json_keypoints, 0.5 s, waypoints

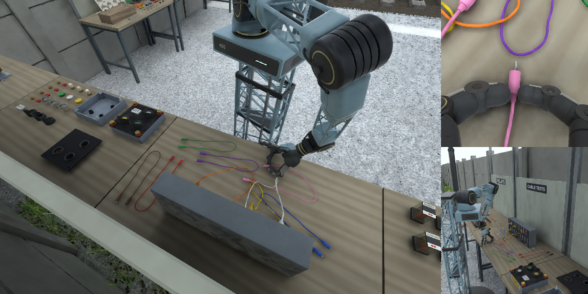R 237 315 9, 45 -50 -74, -66 -74 10, 7, tips 0 -16 157, 30 122 159, 0 13 160, -30 125 157. Camera 778 549 855, -43 -46 -78, -71 71 -3
{"arm": {"points": [183.3, 375.1, 97.8, 245.6, 325.2, 7.3, 228.0, 305.4, 9.9], "thumb": [0.0, -16.5, 157.2], "index": [30.3, 122.0, 159.3], "middle": [0.0, 13.5, 160.1], "ring": [-30.3, 124.5, 157.0]}}

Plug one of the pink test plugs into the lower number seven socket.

{"arm": {"points": [177.6, 380.2, 125.5, 238.1, 328.2, 35.4, 224.9, 313.3, 37.3], "thumb": [0.0, -3.8, 150.3], "index": [30.3, 107.6, 170.1], "middle": [0.0, -8.2, 146.4], "ring": [-30.3, 110.6, 168.1]}}
